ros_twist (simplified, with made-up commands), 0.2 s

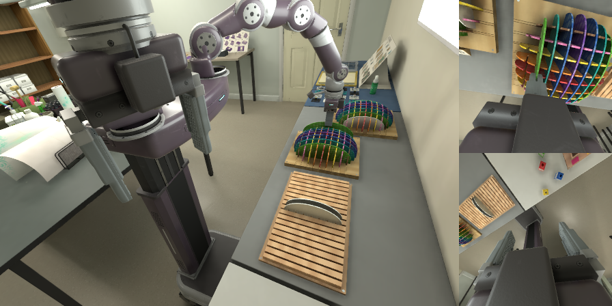R 291 -351 476, 0 0 -100, -43 -90 0, 94. L 471 445 119, 0 0 -100, -6 -100 0, 2. Base. Camera 451 -490 613, -39 72 -58, 91 39 -13

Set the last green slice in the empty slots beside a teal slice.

right_twist: {linear: {x: -0.002, y: 0.001, z: 0.001}, angular: {x: 0.00, y: 0.00, z: 0.00}}
right_gripper: {position: 0.094}
left_twist: {linear: {x: 0.000, y: -0.002, z: -0.004}, angular: {x: 0.00, y: 0.00, z: 0.00}}
left_gripper: {position: 0.000}
cmd_vel: {linear: {x: 0.000, y: 0.000}, angular: {z: 0.00}}
